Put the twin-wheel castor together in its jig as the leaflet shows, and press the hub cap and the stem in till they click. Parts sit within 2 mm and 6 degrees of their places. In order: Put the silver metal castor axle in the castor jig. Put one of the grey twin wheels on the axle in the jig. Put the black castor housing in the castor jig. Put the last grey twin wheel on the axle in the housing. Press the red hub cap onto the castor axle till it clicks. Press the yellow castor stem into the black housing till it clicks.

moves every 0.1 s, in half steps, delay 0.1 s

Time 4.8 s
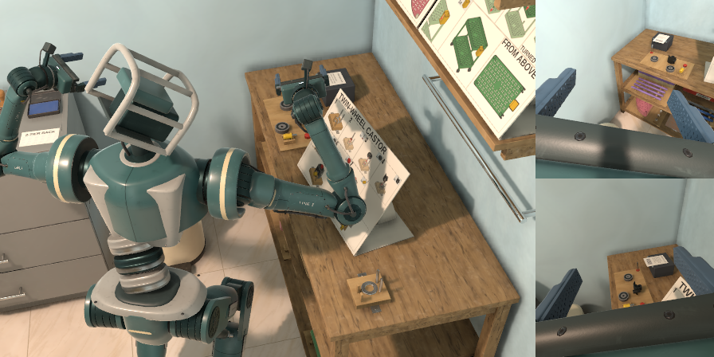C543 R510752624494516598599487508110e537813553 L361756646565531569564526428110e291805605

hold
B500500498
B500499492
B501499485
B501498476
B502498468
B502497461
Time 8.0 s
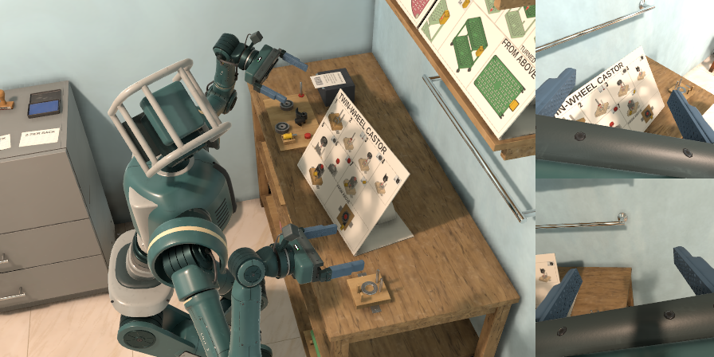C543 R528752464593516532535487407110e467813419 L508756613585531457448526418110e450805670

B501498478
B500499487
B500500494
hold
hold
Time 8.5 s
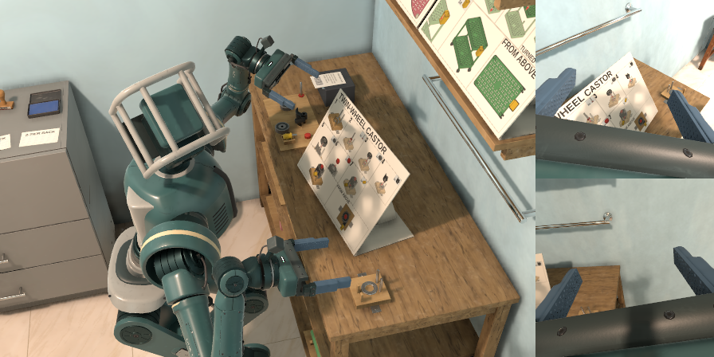C543 R522752456595516526528487405110e459813415 L514756606581531451443526422110e459805667

hold
hold
hold
L500508515501496502500
L501520532502492504493
L504534557500486506500
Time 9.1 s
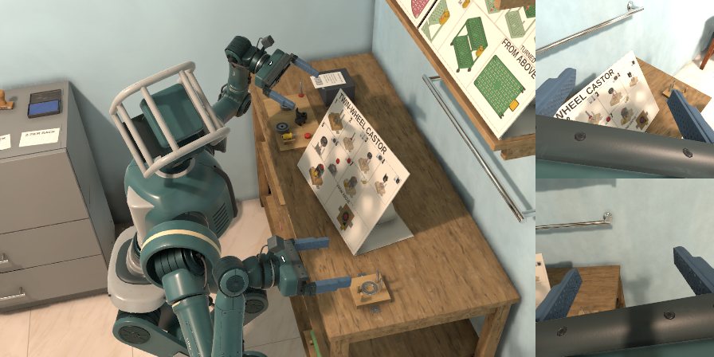C543 R522752456595516526528487405110e459813416 L514757609582532452444526421110e459806667

L506544576499482509489
L504552592500478511500
L503558601501476513493e459552485
L505562604501474513500e438542491
L505562604499472513494e436536492
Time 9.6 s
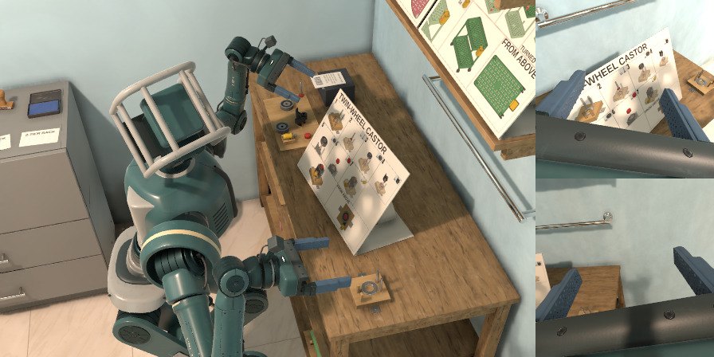C543 R523752457595516526528487405110e459813416 L514770630586539467456522413090e455820662

L504562607499472513500e440530491
L504560607499474513494e444524491
L504560607499474513500e457520490
L503560605497474514494
L503562605497474514500
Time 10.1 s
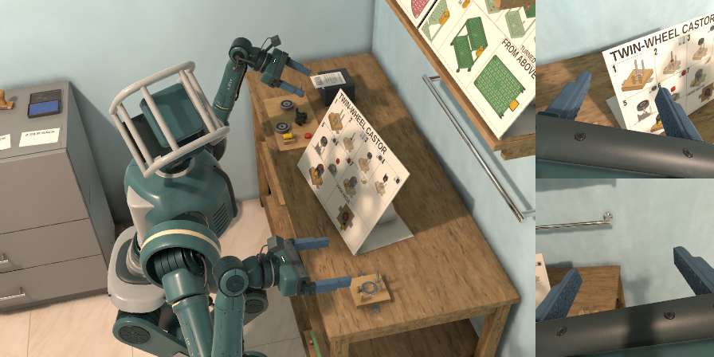C543 R522752457595516526528487405110e459813416 L515787660586550488477516404072e439829659

L501562606496474512494
L503562605496472512500
L503560605496472512493
L503560605495472513500
L500560604494470511492
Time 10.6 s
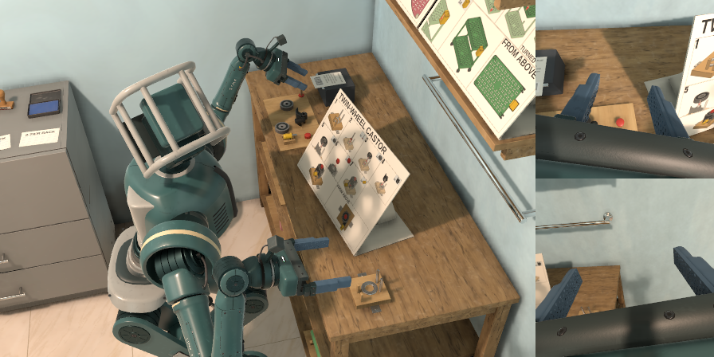C543 R522752457595516526528487405110e459813416 L515803687580559505499510401059e434831657

L502562603494468511500
L502562603492468512491
L502560603490466513500
L501558601490464513491e515480515
L503556594488464514500
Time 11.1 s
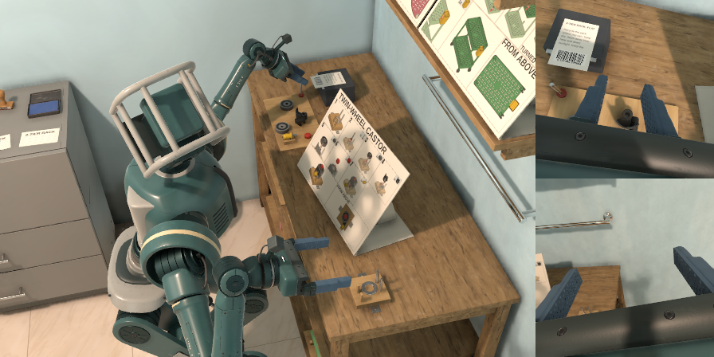C543 R522752457595516526528487405110e459813416 L515818711571568520523504403037e434828659

L505552589489466511500
L506554591492476508500
L509556594497488503500
L512552586
L514546574
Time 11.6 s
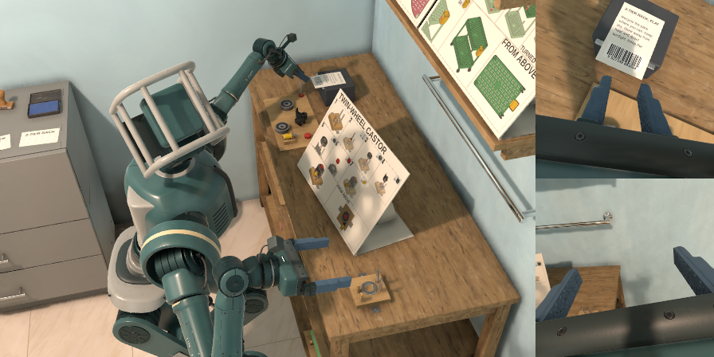C543 R522752457595516526528487405110e459813416 L516833734560575527542500409033e439821664

L513534553502498499500
L512522534
L509510516
hold
hold
